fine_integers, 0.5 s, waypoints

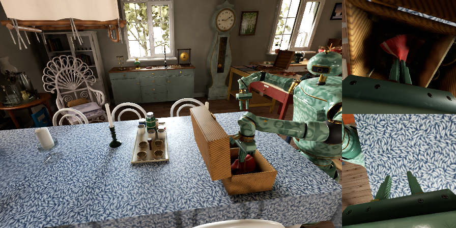R 485 -213 124, -10 36 -93, 96 27 0, 40. L 632 400 112, 0 2 -100, 28 -96 -2, 2. Base. Camera 857 1073 683, 16 -88 -44, -99 -17 -3
48476,-21341,12419,-17061,-22482,-3288,3978,63205,40031,11239,-30930,-4485,-97,250,0,0,0

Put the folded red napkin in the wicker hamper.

48487,-21344,12407,-17060,-22482,-3289,3978,62787,42496,9239,-31196,-4364,-127,0,13,-19,-8
